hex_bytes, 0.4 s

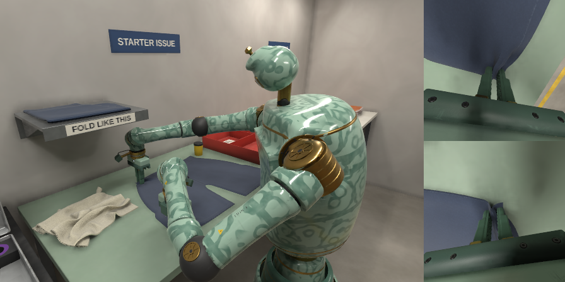R -331 539 1019, -1 100 0, -74 -1 67, 12. L -121 539 683, 0 100 0, 74 0 -67, 10. Base. Camera 554, 0 32 95, 100 1 0

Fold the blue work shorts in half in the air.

7FC7CE7FE805805804F507F87C88007F680D7FEF0E800800800
